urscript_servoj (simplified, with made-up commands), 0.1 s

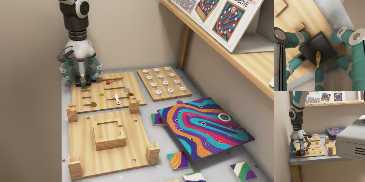R joints 9 45 107 0 28 -43, 561 -76 37, 0 0 -100, 82 57 0, 71, tips 0 -44 146, 42 -13 147, 26 35 147, -26 36 147, -42 -13 147. Torso joints 787. Base. Camera -55 -494 510, 76 25 -59, 35 -94 5
servoj([0.1515, 0.7843, 1.8591, -0.0051, 0.4939, -0.7572])
rq_move(140)
set_thumb([0.000, -0.044, 0.146])
set_index([0.042, -0.013, 0.147])
set_middle([0.026, 0.035, 0.147])
set_ring([-0.026, 0.036, 0.147])
set_little([-0.042, -0.013, 0.147])
set_torso([0.787])
set_base([0.000, 0.000, 0.0000])

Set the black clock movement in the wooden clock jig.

servoj([0.1515, 0.8033, 1.8537, -0.0054, 0.4787, -0.7569])
set_index([0.042, -0.014, 0.147])
set_little([-0.042, -0.014, 0.147])
set_base([0.000, 0.000, -0.0001])
